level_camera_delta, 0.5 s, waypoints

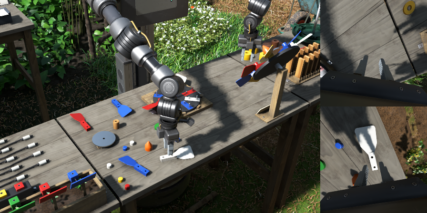R 33 1062 1158, 0 100 0, 32 0 -95, 32. L 439 974 1733, 0 100 0, 98 0 -18, 33. Base. Camera 1119, 0 59 81, 100 0 0

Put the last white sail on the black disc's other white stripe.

R499542501499501500500 L500500500 B500500500
